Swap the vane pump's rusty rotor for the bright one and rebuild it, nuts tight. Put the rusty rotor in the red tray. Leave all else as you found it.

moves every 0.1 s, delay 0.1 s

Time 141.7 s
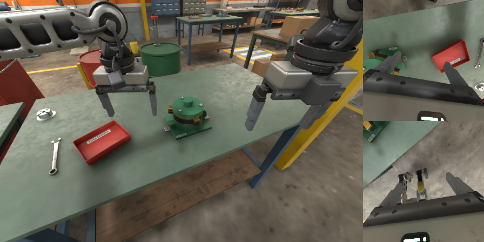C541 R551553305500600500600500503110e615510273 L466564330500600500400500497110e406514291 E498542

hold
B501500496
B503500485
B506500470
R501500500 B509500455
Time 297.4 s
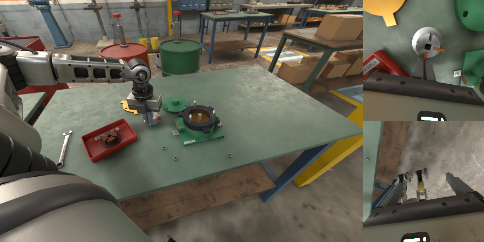C542 R587552260500600500582500443110e619510197 L468601355500600500599500486004e408528320 E534543

hold
hold
L500500500500500500511
hold
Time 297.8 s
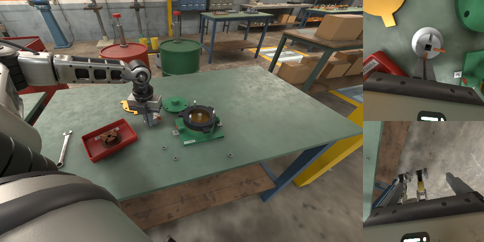C542 R587552260500600500582500443110e619510197 L468601355500600500599500486004e408529320 E534543

L500499500
L500493500
L500485500
L497482499500504499500
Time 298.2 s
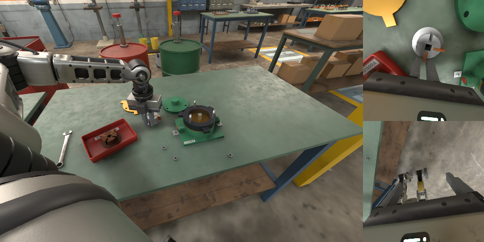C542 R587552260500600500582500443110e619510197 L468600355500600500599500486015e408528320 E534543

L492483496500509500510
L480489491500521500500
L469496486500534500500
L459499482500544500500
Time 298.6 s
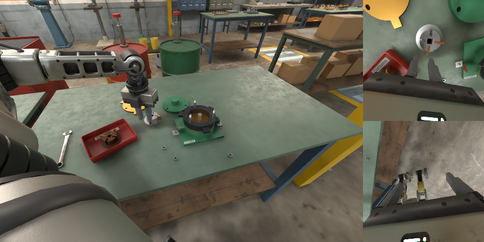C542 R587553260500600500582500443110e619510197 L464593353500600500595500470025e403528315 E534543

L454499479500550500493
L453500478500552500500e472514453
L453500478500552501500
L457500480500549501500
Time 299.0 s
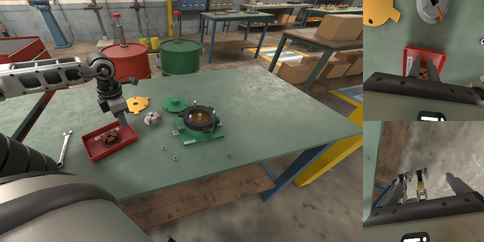C542 R587553260500600500582500443110e619510197 L444593345501600500552500414018e390533297 E534543

L461500483499543501500
L473502488499530500500
L486506494500517500500
L495505498
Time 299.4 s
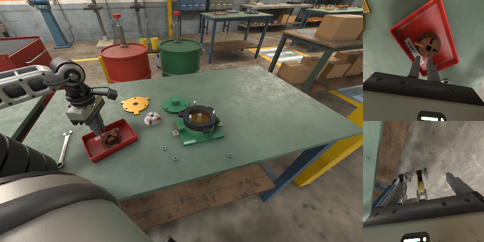C542 R587553260500600500582500443110e619510197 L428594337501600499492499400018e383536281 E534543

L498502499500502501500
L500500500
hold
hold
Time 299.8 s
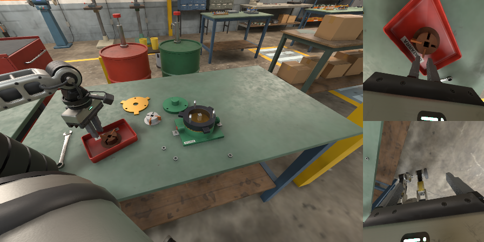C542 R587553260500600500582500443110e619510197 L426595337500600500486500401018e383536279 E534543

L500505501e500504500
L500511501
L500513501
L500512501
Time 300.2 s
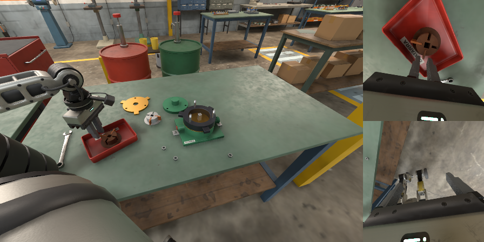C542 R587552260500600500582500443110e619510197 L427597337500600500486500401018e383537279 E534543

L500508500
L500503500
hold
L500500500
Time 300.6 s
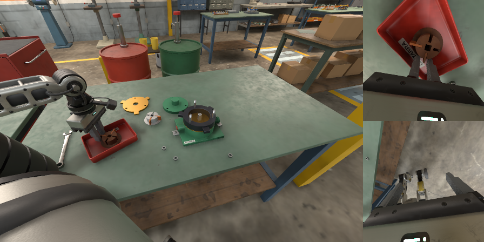C542 R587552260500600500582500443110e619510197 L427600337500600500486500401018e383536280 E534543

L500500500500501500482
hold
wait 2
L500499500
L500494500
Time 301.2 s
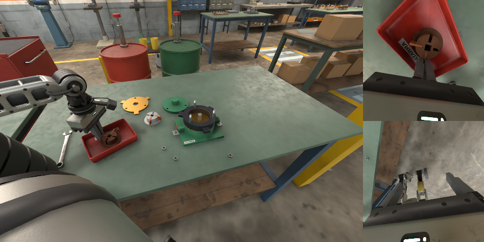C542 R587552260500600500582500443110e619510197 L427600337500600500485500401004e383536280 E534543

L500488500
L500483500
L501481501
L505485505
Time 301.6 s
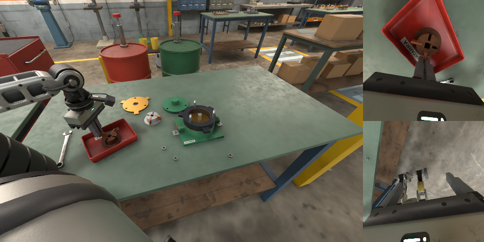C542 R587552260500600500582500443110e619510197 L427596337500600500485500401004e383536280 E534543

L512490510
L521495518
L528499524
L533500528500499499500
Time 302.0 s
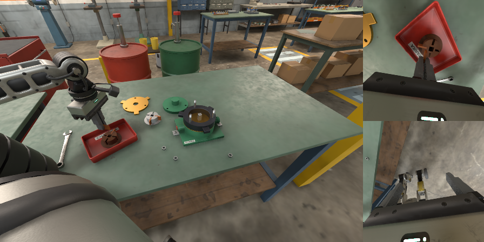C542 R587552260500600500582500443110e619510197 L432591342500600500485500401004e385535287 E534543

L536500531
L536500531500500500500
L536500531
L533502528
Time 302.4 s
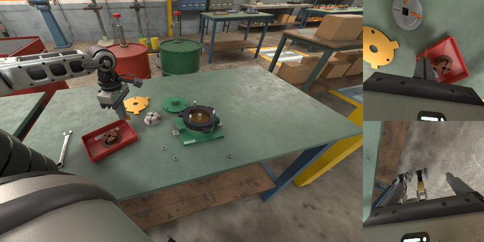C542 R587552260500600500582500443110e619510197 L447591355500600499486499401004e395531306 E534543

L528505524e526493526
L518508516e519494516
L509509508
L503506503
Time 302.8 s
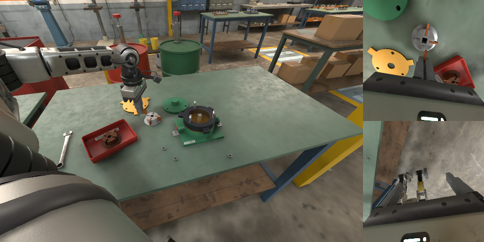C542 R587553260500600500582500443110e619510197 L459593365500600499486499401004e406528318 E534543

L501502501
hold
hold
L500501500
L500504500
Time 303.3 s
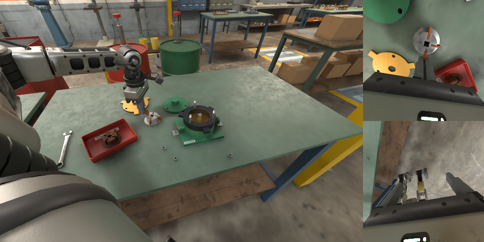C542 R587553260500600500582500443110e619510197 L460595366500600500486500401004e407528319 E534543

L500505501
L500505501
L500506500
L500506500
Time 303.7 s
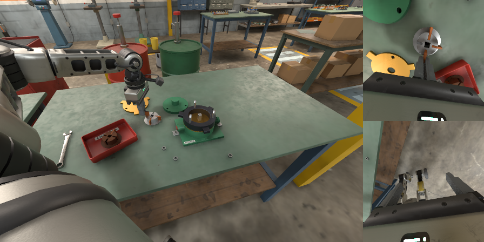C542 R587553260500600500582500443110e619510197 L460597366500600500486500401004e407528319 E534543

L500505500
L500505500
L500506500
L500506500
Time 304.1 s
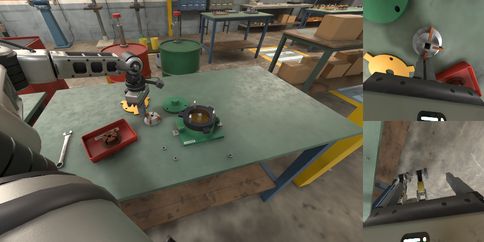C542 R587553260500600500582500443110e619510197 L460599366500600500486500401004e408529319 E534543

L501506500
L501505500
L501503500501500500500
hold
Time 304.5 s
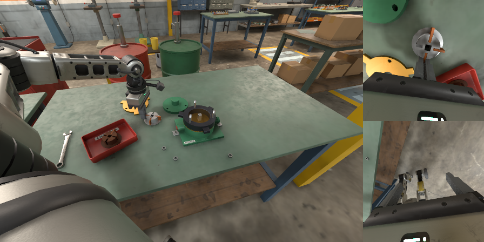C542 R587553260500600500582500443110e619510197 L460602366500600500486500401004e408529320 E534543

hold
L500501500499500500511
hold
L500500500500500500500
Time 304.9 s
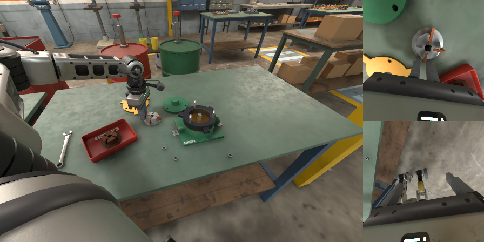C542 R587553260500600500582500443110e619510197 L460602366500600500486500401015e408529320 E534543

hold
L500498500
L500492500
L500485499500501500500
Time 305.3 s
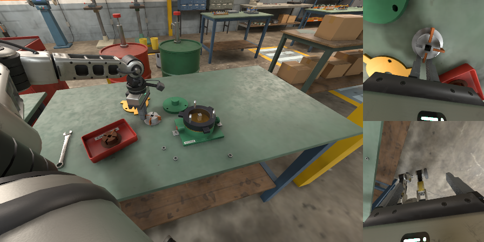C542 R587553260500600500582500443110e619510197 L460601366500600500486500401015e408529320 E534543

L498482498500504500500
L495483496500510500510
L488490489500523500500
L481496483500536500500
